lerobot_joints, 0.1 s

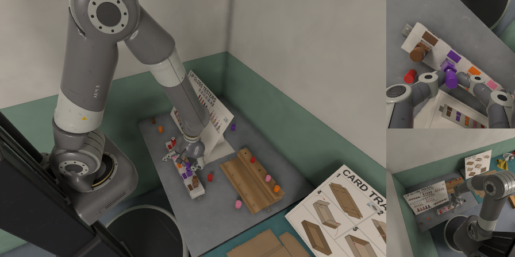R joints 36 22 15 139 -16 30 -127, 361 -106 108, -9 7 -99, -27 96 9, 13, tips 0 -19 176, 30 105 172, 0 18 177, -30 94 176. Torso joints 808. Base. Camera 47 -483 831, 47 51 -72, 71 -70 -3
{"j1.pos": 35.5, "j2.pos": 22.2, "j3.pos": 15.3, "j4.pos": 138.7, "j5.pos": -16.1, "j6.pos": 30.3, "j7.pos": -126.7, "grip.pos": 9, "thumb_x.pos": 0.0, "thumb_y.pos": -18.7, "thumb_z.pos": 175.7, "index_x.pos": 30.3, "index_y.pos": 104.7, "index_z.pos": 172.3, "middle_x.pos": 0.0, "middle_y.pos": 17.7, "middle_z.pos": 177.4, "ring_x.pos": -30.3, "ring_y.pos": 94.5, "ring_z.pos": 176.5, "t1.pos": 808.2, "forward.pos": 0.0, "left.pos": 0.0, "turn_left.pos": 0.0}

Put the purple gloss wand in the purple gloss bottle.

{"j1.pos": 34.9, "j2.pos": 23.8, "j3.pos": 14.6, "j4.pos": 138.7, "j5.pos": -16.5, "j6.pos": 28.5, "j7.pos": -125.4, "grip.pos": 0, "thumb_x.pos": 0.0, "thumb_y.pos": -10.8, "thumb_z.pos": 172.5, "index_x.pos": 30.3, "index_y.pos": 105.2, "index_z.pos": 172.0, "middle_x.pos": 0.0, "middle_y.pos": 3.8, "middle_z.pos": 172.6, "ring_x.pos": -30.3, "ring_y.pos": 95.1, "ring_z.pos": 176.1, "t1.pos": 808.2, "forward.pos": 0.0, "left.pos": 0.0, "turn_left.pos": 0.0}
